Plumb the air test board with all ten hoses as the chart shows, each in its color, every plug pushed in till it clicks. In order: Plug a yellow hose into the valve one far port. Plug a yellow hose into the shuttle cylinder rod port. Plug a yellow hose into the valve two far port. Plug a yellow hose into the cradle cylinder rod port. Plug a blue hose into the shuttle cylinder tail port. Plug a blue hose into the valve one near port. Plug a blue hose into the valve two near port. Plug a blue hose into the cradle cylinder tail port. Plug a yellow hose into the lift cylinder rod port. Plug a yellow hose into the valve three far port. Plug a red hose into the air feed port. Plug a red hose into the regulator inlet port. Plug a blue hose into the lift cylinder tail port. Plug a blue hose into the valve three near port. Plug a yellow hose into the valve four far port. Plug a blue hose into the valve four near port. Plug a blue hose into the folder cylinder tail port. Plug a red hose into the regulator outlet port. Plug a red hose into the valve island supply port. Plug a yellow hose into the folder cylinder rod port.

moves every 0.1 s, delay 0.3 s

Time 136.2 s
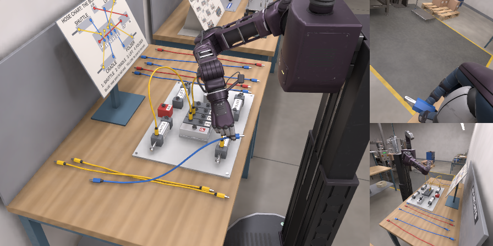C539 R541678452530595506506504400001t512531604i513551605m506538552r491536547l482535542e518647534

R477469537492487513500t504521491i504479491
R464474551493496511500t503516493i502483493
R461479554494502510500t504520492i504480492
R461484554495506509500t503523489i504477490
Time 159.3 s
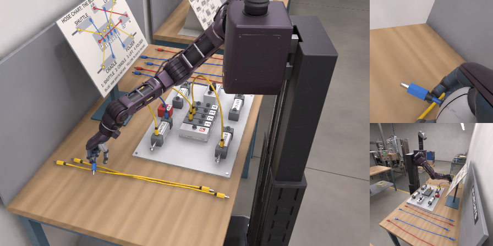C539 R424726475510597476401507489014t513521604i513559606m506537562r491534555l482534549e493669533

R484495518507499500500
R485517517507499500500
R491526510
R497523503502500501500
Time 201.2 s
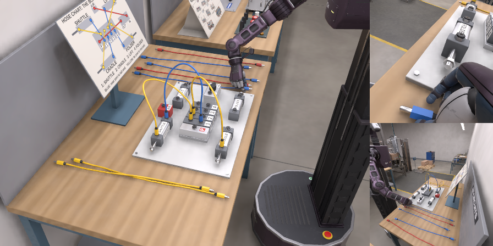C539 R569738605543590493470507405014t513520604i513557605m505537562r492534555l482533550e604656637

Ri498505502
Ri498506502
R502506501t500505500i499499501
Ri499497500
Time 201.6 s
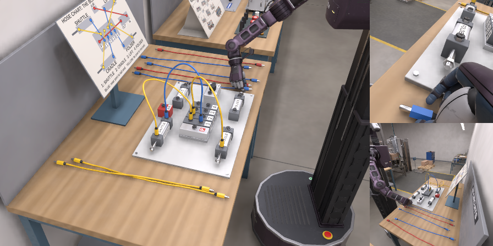C539 R569738605542590492470506405014t513520604i514556605m505537562r492534555l482533550e604656637

Rt500505500
Rt500505500i499496500
Rt500504500
Rt500504500
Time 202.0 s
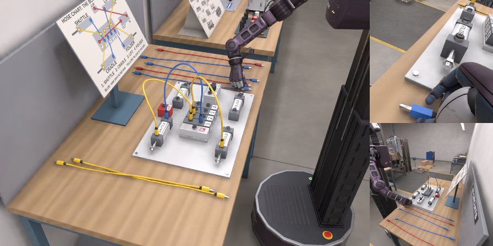C539 R569738605542590492470505405009t513524605i514555605m505537562r492534555l482533550e604656637

Rt500501500i500496500
Rt501509497i501491497l500500499
Rt502521492i503480492m500500498r500500498l500500498
Rt504530485i505470485m500500497l501500498
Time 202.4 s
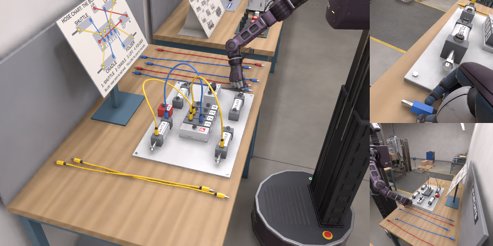C539 R569738605542590492470505405005t513527605i514554606m505537562r492534555l482533550e604656637

Ri504471485r500500497l501500498
Rm500500497l501501498
Rr500500498
Ri504473486m501500497r500500498l500500498
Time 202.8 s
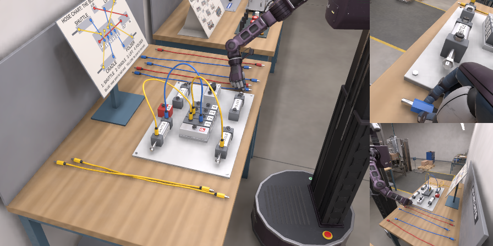C539 R569739605542590492470506405001t513531604i514551604m505537559r492534553l482533548e604656636

R502505502r500500498l500500498
hold
Rm500500498r500500498l500500498
hold
hold
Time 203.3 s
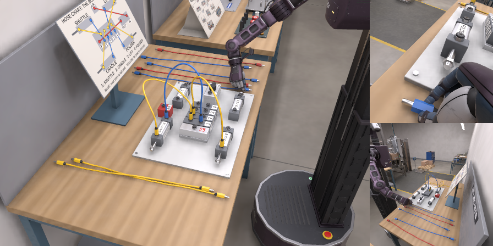C539 R569739605542590492470506405001t513531604i514551604m506537555r492534550l482534545e604656636

Rm500501498r499501498l500501499
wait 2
R502503502
R502499502
R501489502
R501470500t505526487i504474487r500501499l500501499
R501463499t504518492i503482492m500500499
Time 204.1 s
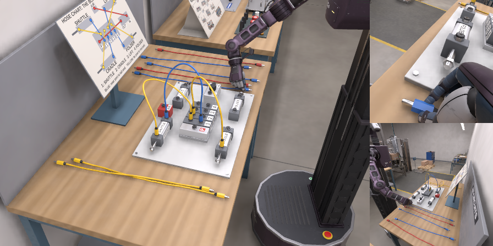C539 R569739605542590493470506405001t512531604i514551604m506538553r491535548l482535543e605656637

R502475498i503482493
Rt504521491i502479491r500501500
hold
R500500499t504512495i497487495
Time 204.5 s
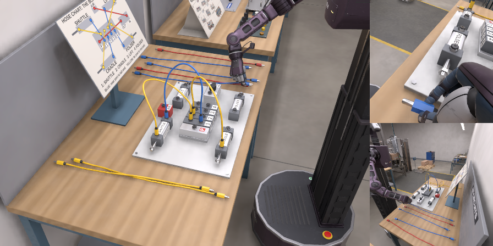C539 R569728606542591494470507405001t513530604i517551605m506538553r491535547l482535543e608651646

Rt506512496i500488496
Ri501489496
Rt503513495
hold
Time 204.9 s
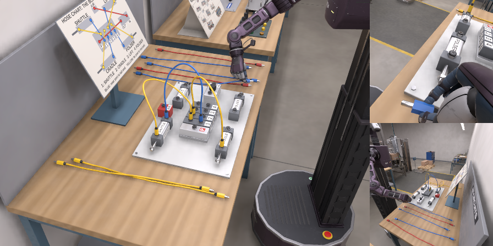C539 R569727605542590493470507405002t512530604i513551605m506538552r491536547l482536543e608651646

hold
hold
Rt500513495
hold
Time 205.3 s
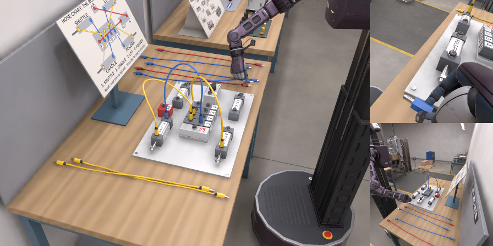C539 R569727606542590493470507405002t515529604i513551605m506538552r491536547l482536543e608651646

hold
hold
R511495498e506494511
R523489496
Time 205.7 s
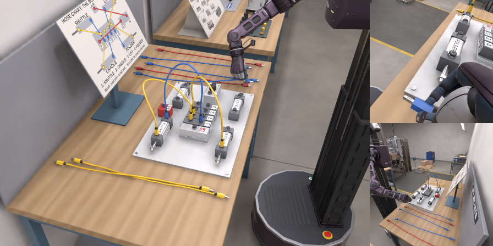C539 R569727606542590493470507405002t514530604i513551605m506538552r491536547l482536543e608651646

R536484495
R545481493t500516494i502485494m500500501
R554478492499499499500t500519493i503482493
R559477490499499498500t501522491i504479491
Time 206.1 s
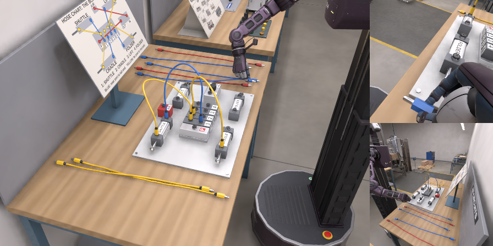C539 R575725605542590494470507405002t514530604i513551605m506538552r491536547l482536543e613647653

R562477488498499497500t503524489i505477489
R562477486498499497500t503527487i505474487
R562476485497498497500t504528486i506473486
R560475482497498497500t504529485i506472485
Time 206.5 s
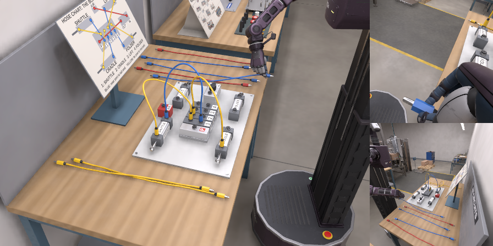C539 R597716602543590494471507405002t513530604i513551605m506538553r491536547l482536543e626639664

R555472477496497496500
R544469471495497497500
R511469465494497500500
R477472462495497503500
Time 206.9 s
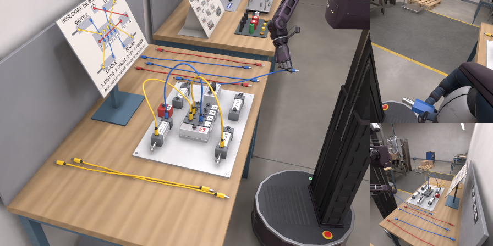C539 R622706595546588491473505404001t512530604i513550604m506538553r491536547l482536543e635632670

R452478464497497507500e469523483
R442485469499498510500t503522490i504479491
R439489472500498513500t502514495i502487496m500500499r500501499
R440491472501499515500t503516494i503485495
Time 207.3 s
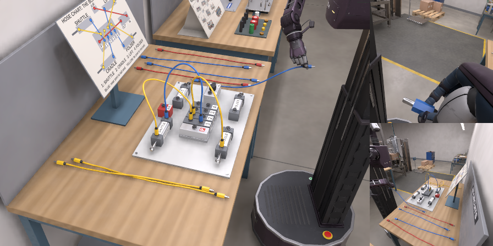C539 R623694581545588487478497403001t512530604i513550604m506538553r491536547l482536543e630638666

R440493472502499517500t503519492i504481492
R441495471502499519500t503522490i504478490
R441496470503499521500t504525488i501476487m500500501
R442498469503499522500t507527486i496475486
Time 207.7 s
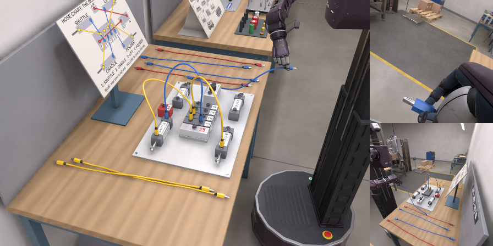C539 R598690570529595489481494402002t512530604i514551605m506538552r492537546l482536542e615645656

R443500469503498525500t511528486i502473485
R443503469503498528500t512529485i504474486
R444506469502498530500
R444510469502498531500
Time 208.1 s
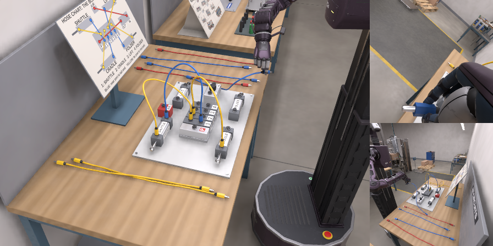C539 R573689559501600493485494401000t507531603i515549604m506538553r492537546l482536542e602650642

R445515471501499530500
R446521473499500527500
R449529477498500525500
R452535482498499523500t499528485
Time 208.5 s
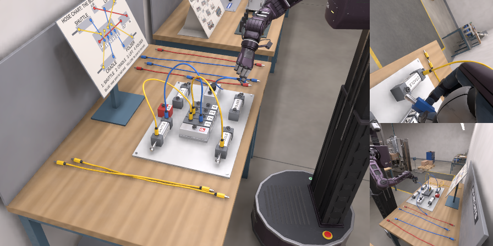C539 R548691547462592496490492401001t515530604i514550605m506538553r492537546l482536542e595654628

R460536489499499519500t496526486i506472485
R467534495499500514500
R477528500500500509500t494526486
R483521502500500505500
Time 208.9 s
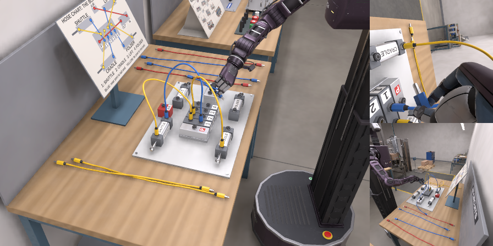C539 R526702538435576494494487401000t522532603i513550605m506538553r492537546l482536542e593657615

R491512503
Rt493526487i506471484
R501501500500500501500t492523489i506474486
Rt490516493i504480491m500500499
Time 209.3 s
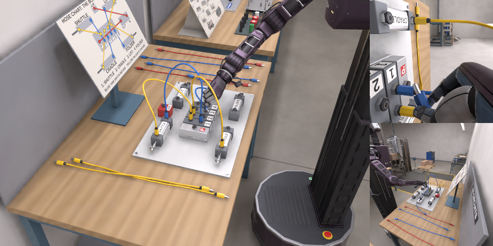C539 R516712538427568494496486401000t521532603i513551605m506538553r492537546l482536542e590656607

Rt489510496i503486495
hold
Rt495512495
Rt499513496
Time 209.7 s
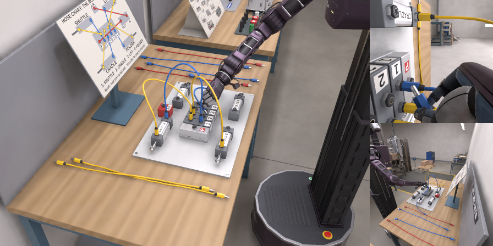C539 R516713538426567494496486401001t516531604i513551605m506538552r492537546l482536542e590657607

Rt502514495i501485494m500500501
Rt503513496i501487495
hold
hold
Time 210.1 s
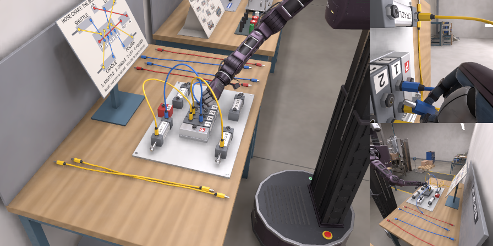C539 R516713538426567494496486401002t509530604i515550605m506538552r492537546l482536542e590657607

hold
hold
Rt504513495
R501500499
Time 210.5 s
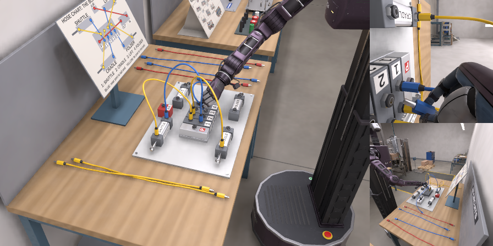C539 R516713538426567494496486401002t510530604i514550605m506538553r492537546l482536542e590657607

R499504499
R497507498
R495509497501500500500
R496508497t502515495i501486494
R498505497t502514496i501488495
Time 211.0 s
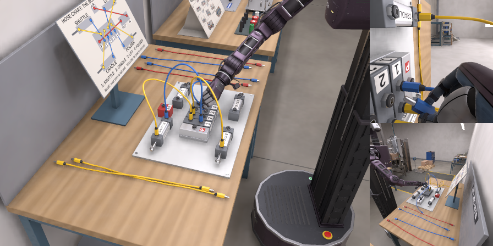C539 R516714538426567494496486401002t512529604i514550605m506538553r492537546l482536542e590656605

hold
hold
Rt501513495i502487495
hold
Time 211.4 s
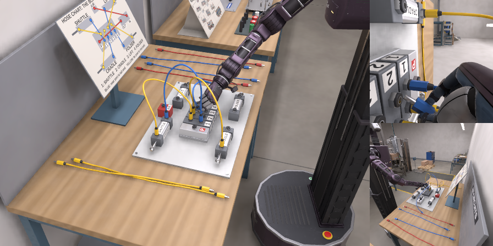C539 R514716538426568494496487401002t512529604i513551605m506538553r492537546l482536542e588655602

hold
hold
hold
hold
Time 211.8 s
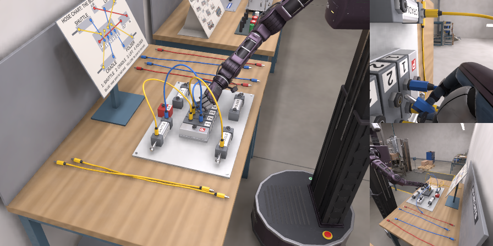C539 R514716538426568494496487401002t513530604i513551605m506538553r492537546l482536542e588655602

R500500503
R499499505
R499499504
R500499502
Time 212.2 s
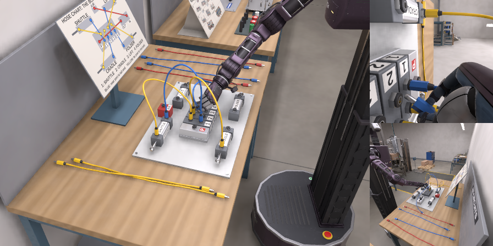C539 R514716538427568494496487401002t513530604i513551605m506538553r492537546l482536542e588655602

hold
hold
hold
R501500499
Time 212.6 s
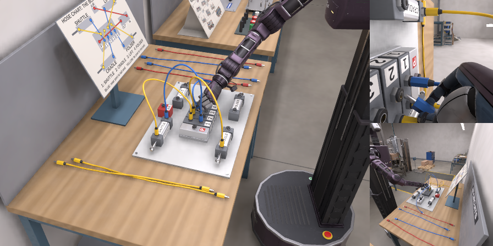C539 R514716539426568494496487401002t513530604i513551605m506538553r492537546l482536542e588654604

hold
hold
R501500500
R502500501
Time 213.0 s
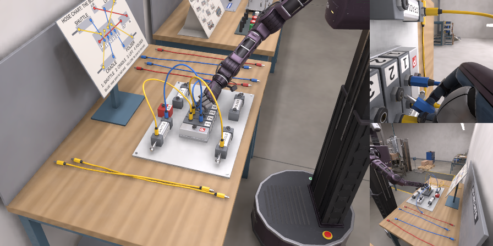C539 R514716539427568494496487401002t513530604i513551605m506538553r492537546l482536542e588654604

R502501501
R502502500
R503503499
R504505498
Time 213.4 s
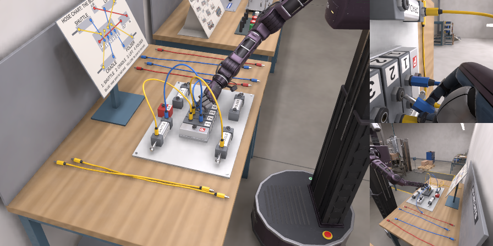C539 R514716540427568494496487401002t513530604i513551605m506538553r492537546l482536542e588655604

R503504498
R502502499
R504501498t501515495i503485495
R507499497t502518493i503482493
